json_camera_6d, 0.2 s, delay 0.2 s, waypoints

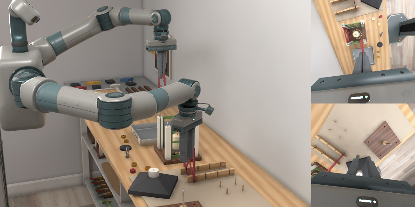R 114 197 1756, 0 95 31, -61 24 -76, 30. L 27 -127 2162, 2 95 31, -97 9 -24, 2. Base. Camera 918, -1 -95 -31
{"right": {"position": [0.114, 0.197, 1.756], "rotation": [0.793, 0.187, -0.579, -0.609, 0.243, -0.755], "gripper": 0.030}, "left": {"position": [0.027, -0.127, 2.162], "rotation": [0.260, 0.294, -0.920, -0.966, 0.095, -0.242], "gripper": 0.002}, "base": [0.000, 0.000, 0.000]}

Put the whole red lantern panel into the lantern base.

{"right": {"position": [0.121, 0.171, 1.803], "rotation": [0.682, 0.221, -0.697, -0.731, 0.213, -0.648], "gripper": 0.030}, "left": {"position": [0.024, -0.124, 2.231], "rotation": [0.259, 0.298, -0.919, -0.960, 0.180, -0.213], "gripper": 0.000}, "base": [0.000, 0.000, 0.000]}
